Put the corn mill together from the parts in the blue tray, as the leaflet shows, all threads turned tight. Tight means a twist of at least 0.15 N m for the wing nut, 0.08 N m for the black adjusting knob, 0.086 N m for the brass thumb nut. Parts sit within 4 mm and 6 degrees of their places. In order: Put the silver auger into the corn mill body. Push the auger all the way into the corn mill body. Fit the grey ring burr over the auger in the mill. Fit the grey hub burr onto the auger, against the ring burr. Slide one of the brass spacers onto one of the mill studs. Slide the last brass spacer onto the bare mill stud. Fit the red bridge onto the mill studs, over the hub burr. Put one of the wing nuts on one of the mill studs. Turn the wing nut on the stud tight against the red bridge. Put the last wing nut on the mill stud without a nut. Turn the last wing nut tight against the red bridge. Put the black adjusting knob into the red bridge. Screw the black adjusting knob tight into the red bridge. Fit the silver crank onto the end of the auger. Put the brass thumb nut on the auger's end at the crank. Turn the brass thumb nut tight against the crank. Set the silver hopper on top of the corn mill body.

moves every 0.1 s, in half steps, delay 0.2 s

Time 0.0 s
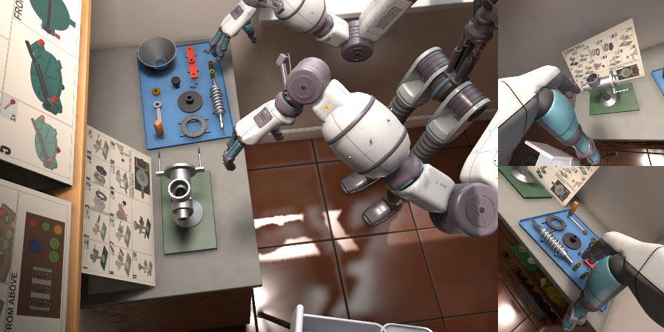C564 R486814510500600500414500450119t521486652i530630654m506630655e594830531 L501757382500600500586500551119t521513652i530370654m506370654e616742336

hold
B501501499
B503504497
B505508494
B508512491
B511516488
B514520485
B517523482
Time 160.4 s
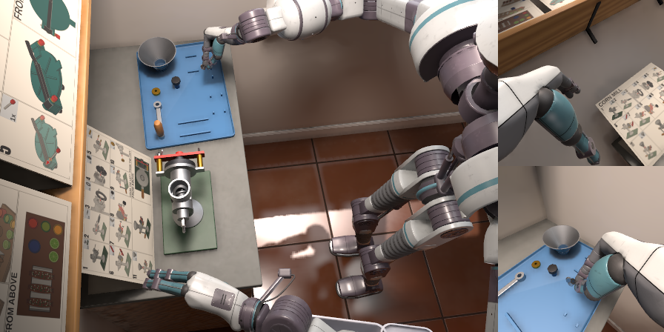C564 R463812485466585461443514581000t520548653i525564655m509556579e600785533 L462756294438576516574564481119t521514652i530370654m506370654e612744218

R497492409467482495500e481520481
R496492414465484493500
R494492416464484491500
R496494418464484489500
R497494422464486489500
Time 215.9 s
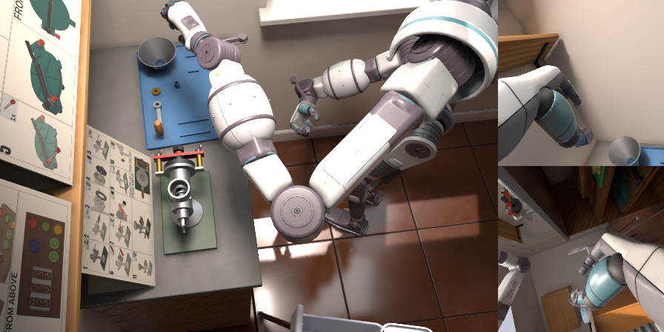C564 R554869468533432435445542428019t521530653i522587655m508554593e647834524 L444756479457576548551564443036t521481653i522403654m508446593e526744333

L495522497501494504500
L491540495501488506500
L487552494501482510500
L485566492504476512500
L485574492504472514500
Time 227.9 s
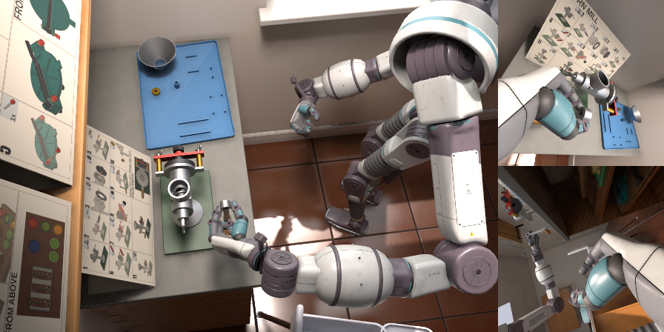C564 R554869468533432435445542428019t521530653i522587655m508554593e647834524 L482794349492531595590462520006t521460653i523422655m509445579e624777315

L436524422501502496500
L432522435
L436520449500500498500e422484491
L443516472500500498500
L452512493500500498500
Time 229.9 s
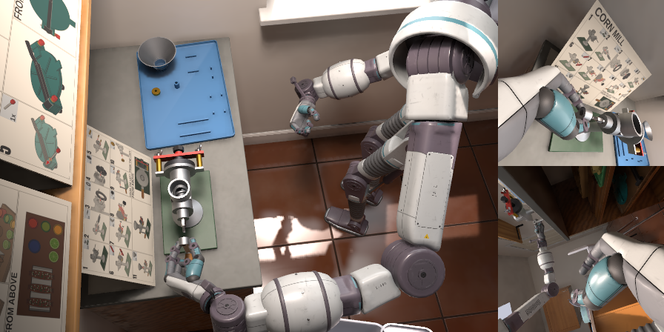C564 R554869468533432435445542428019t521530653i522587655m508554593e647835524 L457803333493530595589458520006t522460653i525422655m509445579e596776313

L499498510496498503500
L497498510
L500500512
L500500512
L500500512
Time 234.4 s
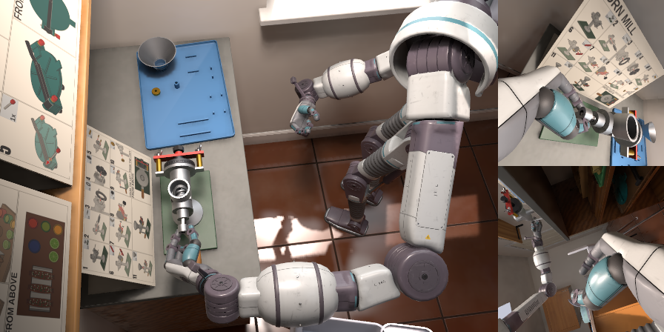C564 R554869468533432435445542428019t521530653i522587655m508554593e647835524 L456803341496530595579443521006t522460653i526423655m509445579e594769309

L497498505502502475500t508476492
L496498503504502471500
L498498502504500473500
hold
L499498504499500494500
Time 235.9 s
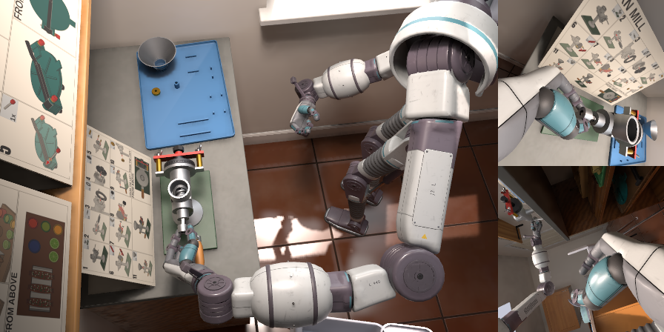C564 R554869468533432435445542428019t521530653i522587655m508554593e647835524 L456803341497530595579442521006t523461653i526423655m509445579e593769309

L503498504496500529500
L501498504496500529500
L503498504496500529500
L503498504496500529500
L503498504496500529500
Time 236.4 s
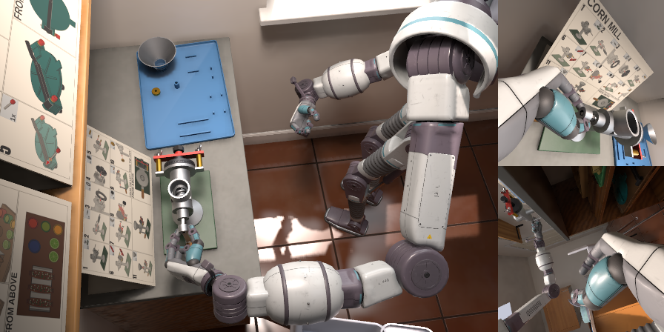C564 R554869468533432435445542428019t521530653i522587655m508554593e647835524 L456803341489532594591465522007t524461653i525423655m509445579e599780315

L501498504496500529500
L501500504496500529500
L503498504496500529500
L503498504496500529500
L501498506498500527500
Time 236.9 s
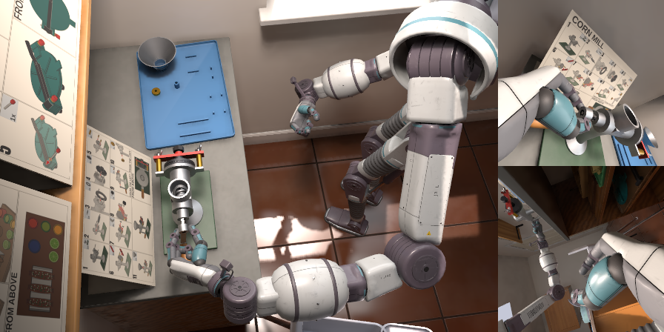C564 R554869468533432435445542428019t521530653i522587655m508554593e647835524 L456803341481532593597489523007t527461653i525423655m509445579e602792324

L501498504
hold
hold
L501498504500500502500t501475492
L501498504497500508500
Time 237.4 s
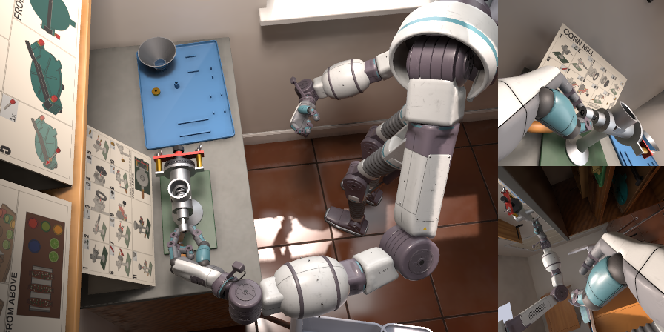C564 R554869468533432435445542428019t521530653i522587655m508554593e647835524 L456803341477531592597501523007t528461653i525423655m509445579e602798329

L503498504497500519500
L503498504498500525500
L503500504498500525500
L501498504498500516500
hold
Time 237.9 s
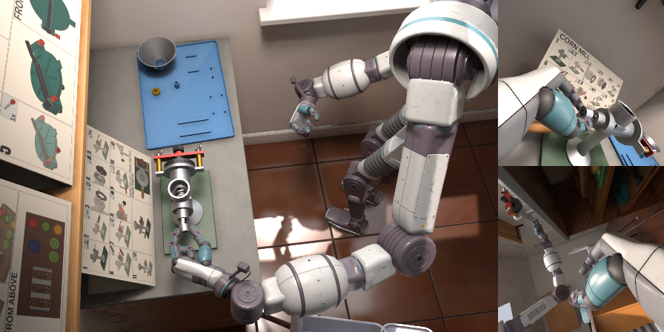C564 R554869468533432435445542428019t521530653i522587655m508554593e647835524 L456804341473529592596516523007t527461653i525423655m509445579e602805336

hold
Lt500475492i503526490
L499496506
hold
L499496510498500502500
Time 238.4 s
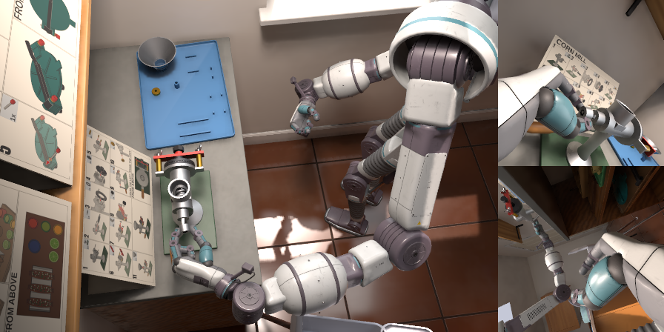C564 R554869468533432435445542428019t521530653i522587655m508554593e647835524 L456804341472528592595518523007t527461653i523423655m509445579e601806337

L498498514
L500498502500500500500
Lt499476492
hold
hold
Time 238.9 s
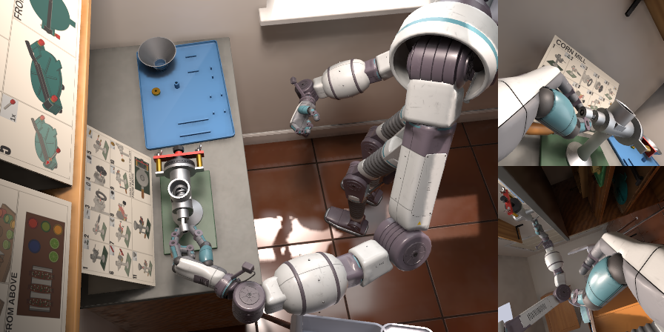C564 R554869468533432435445542428019t521530653i522587655m508554593e647835524 L456804341472528592595518524007t526461653i523423655m509445579e601806337

hold
hold
L501496504498500502500
L501496504497500510500
L501498504495502521500t499476492
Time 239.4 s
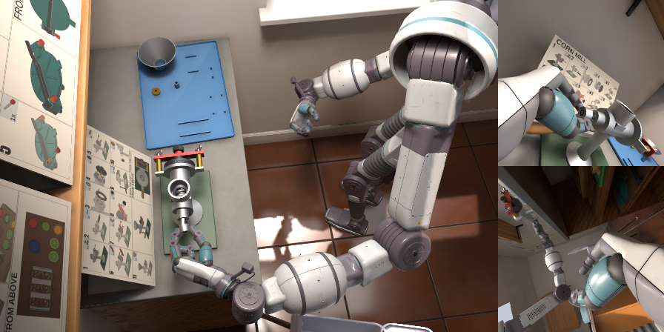C564 R554869468533432435445542428019t521530653i522587655m508554593e647835524 L456804341472528592595518524007t526461653i523423655m509445579e601806337

L501498504497502510500
L499496504503500490500
L499494504504500475500t498476492i505527490
L501496504504500473500
L501496506501500490500
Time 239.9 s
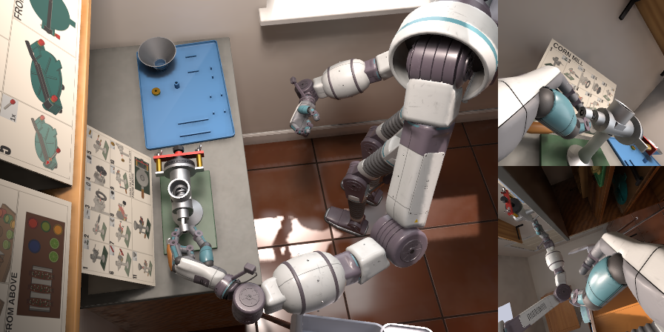C564 R554869468533432435445542428019t521530653i522587655m508554593e647835524 L456804341472528592595520523007t525461653i523423655m509445579e601806337

L501498506498500512500
L501500504496500517500
hold
hold
hold
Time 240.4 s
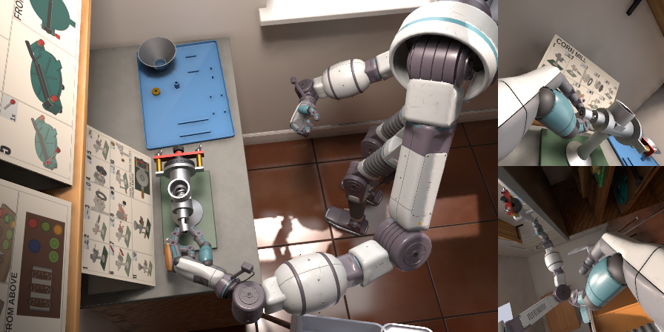C564 R554869468533432435445542428019t521530653i522587655m508554593e647835524 L456804341472529591595519523007t522461653i524423655m509445579e601806338

L501496506
L499496508
L499498510
L498498514
L499498520
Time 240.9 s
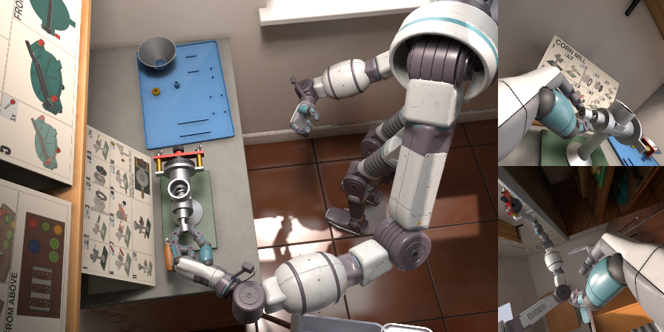C564 R554869468533432435445542428019t521530653i522587655m508554593e647835524 L456803341472529591595519524007t522461653i524423655m509445579e601806338

L500498502
hold
Lt503474491i504526490
L501496504
hold
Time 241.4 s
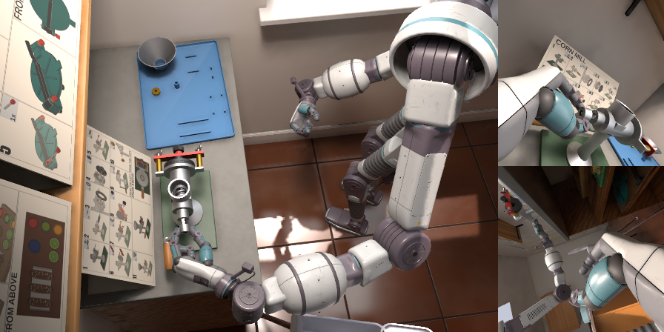C564 R554869468533432435445542428019t521530653i522587655m508554593e647835524 L456804341472529591595519523007t522461653i525422655m509445579e601806338

hold
L501498504499500508500
L501498504497500519500
L501498506
L501496506501502496500
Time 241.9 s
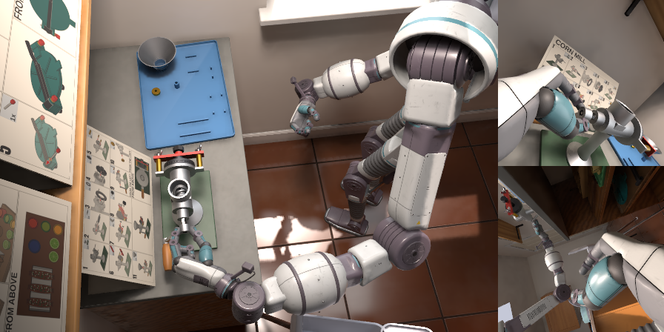C564 R554869468533432435445542428019t521530653i522587655m508554593e647835524 L456804341470528591594524523007t522461653i526422655m509445579e600808340

L499494504503502479500
L499494504504500473500
L501496504
L501498504499500506500
L501500506496500517500
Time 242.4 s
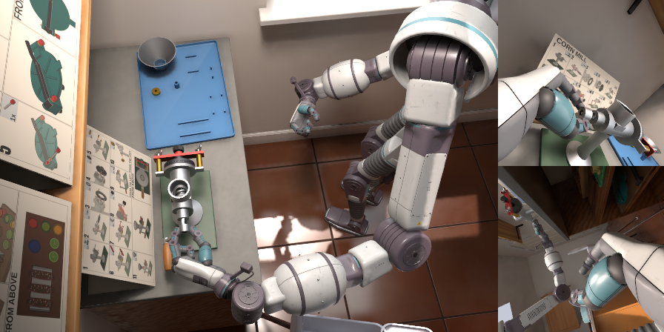C564 R554869468533432435445542428019t521530653i522587655m508554593e647835524 L456803341474529592596512524007t522461653i526422655m509445579e602804335

hold
hold
hold
hold
L499496508
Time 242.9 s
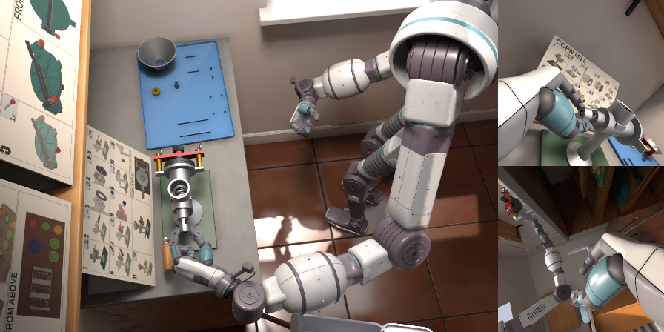C564 R554869468533432435445542428019t521530653i522587655m508554593e647835524 L456804341472529591595519524007t522461653i526422655m509445579e601807338

L498496512
L498496516500502502500
L500498502500500500500
L500498500500500500500
hold
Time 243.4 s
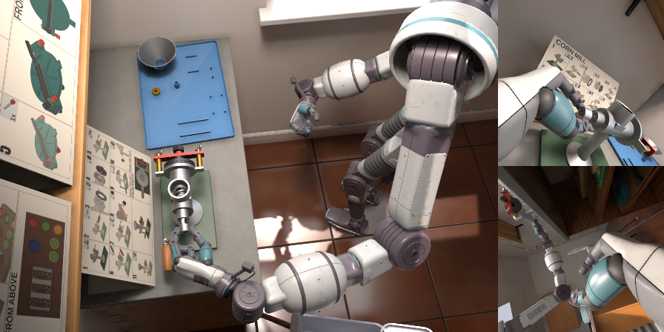C564 R554869468533432435445543428019t521530653i522587655m508554593e647835524 L456804341472529592595518524006t522460653i526422655m509445579e601807338

L501496504
hold
hold
L501498504499502494500
L498498502502502486500
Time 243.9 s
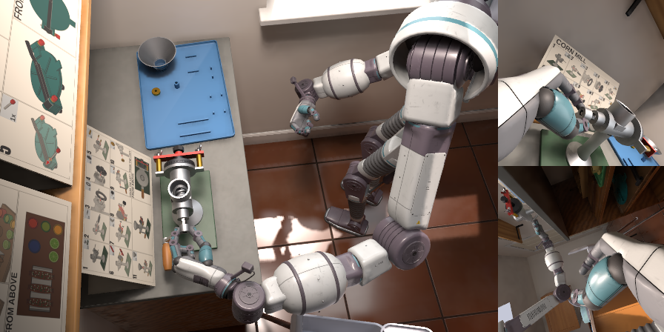C564 R554869468533432435445542428019t521530653i522587655m508554593e647835524 L456804341472529592595518524006t522460653i526422655m509445579e601807338

L498498500502502475500
L498498500503502467500
L498496500503502463500
L498496500503502463500
L498496500503502463500
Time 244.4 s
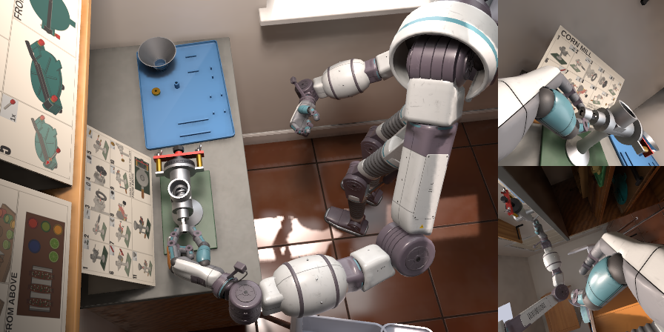C564 R554869468533432435445542428019t521530653i522587655m508554593e647835524 L456804341479531593597498522006t522460653i526422655m509445579e601797328

L498498500503502463500
L498496500502502469500
L500496500501502480500
L500498500501502490500t505475491i502526490
hold
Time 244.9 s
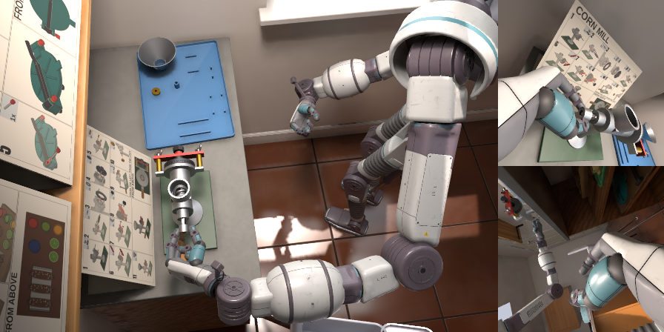C564 R554869468533432435445542428019t521530653i522587655m508554593e647835524 L456803341492533594592467520006t520460653i526422655m509445579e597783318

L500498500498500500500
hold
hold
L500498500500500498500
L500498502499498492500
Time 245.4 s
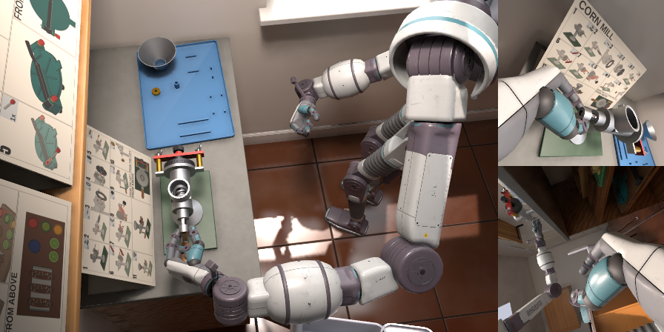C564 R554869468533432435445542428019t521530653i522587655m508554593e647835524 L456803341492533594592465520006t520460653i524422655m509445579e597782317

L500496502496496486500e499466478
L500496502496498488500
hold
L500500502
L499500506
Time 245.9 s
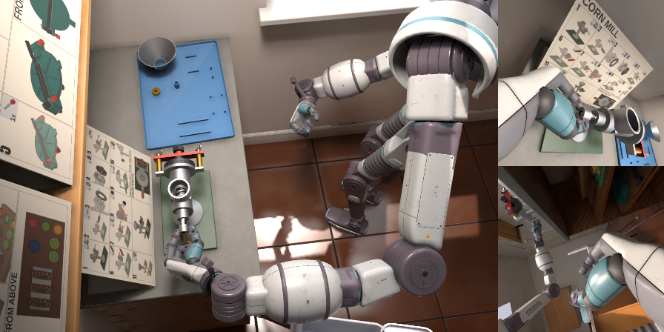C564 R554869468533432435445542428019t521530653i522587655m508554593e648835524 L456803341494535593588459522006t520460653i524422655m509445579e596777314

L499498508
L499498510
L499498510t507475491
L499498510
L499498510
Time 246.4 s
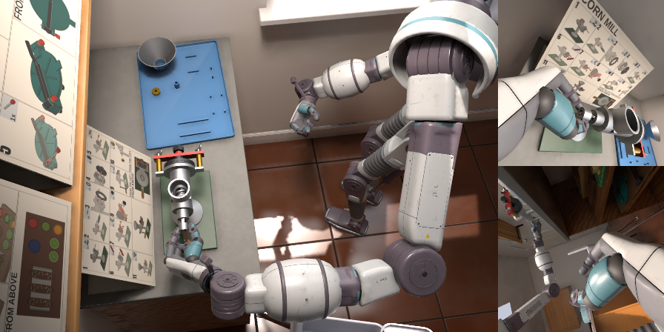C564 R554869468533432435445542428019t521530653i522587655m508554593e648835524 L456803343494535593589459522006t520460653i524422655m509445579e597778314

L499498510
L499498510
L499498508
hold
hold
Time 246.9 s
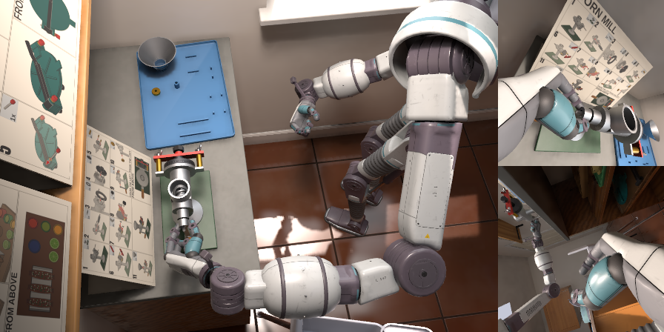C564 R554869468533432435445542428019t521530653i522587655m508554593e648835524 L455803346494535593589459522006t521460653i524422655m509445579e597778314

Lt503487496i502513496
Lt499500500i500501500
Lt500501500i500499500
hold
Lt501500500
